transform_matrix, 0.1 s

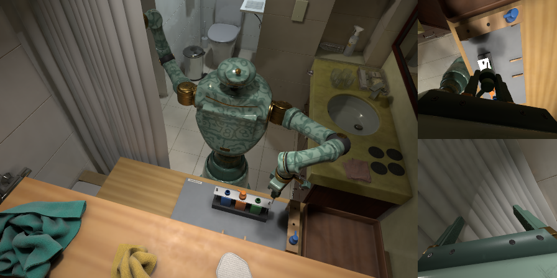R 108 -548 674, 87 -48 14, -41 -84 -35, 110. L 473 284 281, 0 1 -100, 88 -47 0, 32. Base. Camera 1043 144 1213, -62 -17 -76, -28 96 2
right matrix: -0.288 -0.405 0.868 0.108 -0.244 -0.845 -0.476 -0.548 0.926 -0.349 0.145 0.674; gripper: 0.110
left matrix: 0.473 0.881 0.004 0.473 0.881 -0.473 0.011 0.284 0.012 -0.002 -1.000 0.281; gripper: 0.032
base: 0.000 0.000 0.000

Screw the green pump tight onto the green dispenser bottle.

right matrix: -0.288 -0.405 0.868 0.108 -0.245 -0.845 -0.475 -0.548 0.926 -0.349 0.145 0.674
left matrix: 0.246 0.969 0.004 0.460 0.969 -0.246 0.004 0.241 0.005 0.003 -1.000 0.275; gripper: 0.027
